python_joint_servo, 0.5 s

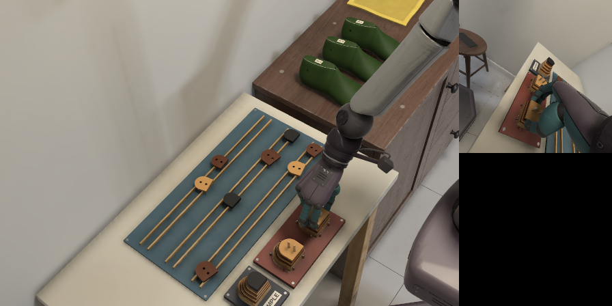R joints 49 59 41 121 8 20 -115, 377 56 56, 1 3 -100, 7 100 3, 41, tips 16 19 124, 24 74 125, 6 75 126, -10 42 56, -22 42 51. Torso joints 757. Base. Camera 29 710 1211, 42 -46 -78, -79 -61 -6
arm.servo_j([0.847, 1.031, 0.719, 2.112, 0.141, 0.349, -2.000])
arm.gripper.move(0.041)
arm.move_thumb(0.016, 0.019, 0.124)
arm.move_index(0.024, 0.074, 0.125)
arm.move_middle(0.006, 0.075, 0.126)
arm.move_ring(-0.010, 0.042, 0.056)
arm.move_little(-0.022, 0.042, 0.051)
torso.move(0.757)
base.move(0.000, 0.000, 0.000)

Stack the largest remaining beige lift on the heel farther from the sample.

arm.servo_j([0.856, 1.005, 0.731, 2.116, 0.151, 0.364, -1.987])
arm.gripper.move(0.051)
arm.move_thumb(0.016, 0.014, 0.125)
arm.move_index(0.024, 0.079, 0.125)
arm.move_middle(0.007, 0.081, 0.126)
arm.move_ring(-0.010, 0.040, 0.060)
arm.move_little(-0.022, 0.041, 0.052)
